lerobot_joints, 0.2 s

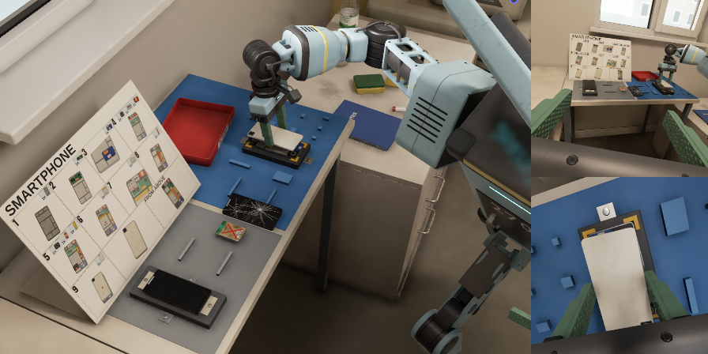R joints -39 58 78 105 -90 102 -127, 207 -630 55, -7 17 -98, 93 36 0, 60. L joints 54 29 -2 135 -81 68 -29, 411 107 252, 17 -98 -7, -98 -16 -9, 110. Torso joints 316. Base. Camera 986 257 1081, -45 -54 -71, -76 65 -1
{"right_j1.pos": -38.6, "right_j2.pos": 57.8, "right_j3.pos": 77.7, "right_j4.pos": 105.0, "right_j5.pos": -90.1, "right_j6.pos": 102.1, "right_j7.pos": -126.7, "right_grip.pos": 54, "left_j1.pos": 54.0, "left_j2.pos": 28.7, "left_j3.pos": -1.8, "left_j4.pos": 134.5, "left_j5.pos": -81.1, "left_j6.pos": 68.3, "left_j7.pos": -29.5, "left_grip.pos": 100, "t1.pos": 316.3, "forward.pos": 0.0, "left.pos": 0.0, "turn_left.pos": 0.0}

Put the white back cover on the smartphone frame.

{"right_j1.pos": -38.5, "right_j2.pos": 57.5, "right_j3.pos": 76.2, "right_j4.pos": 105.7, "right_j5.pos": -90.4, "right_j6.pos": 101.0, "right_j7.pos": -129.1, "right_grip.pos": 52, "left_j1.pos": 54.0, "left_j2.pos": 28.7, "left_j3.pos": -1.8, "left_j4.pos": 134.5, "left_j5.pos": -81.1, "left_j6.pos": 68.3, "left_j7.pos": -29.5, "left_grip.pos": 100, "t1.pos": 316.4, "forward.pos": 0.0, "left.pos": 0.0, "turn_left.pos": 0.0}
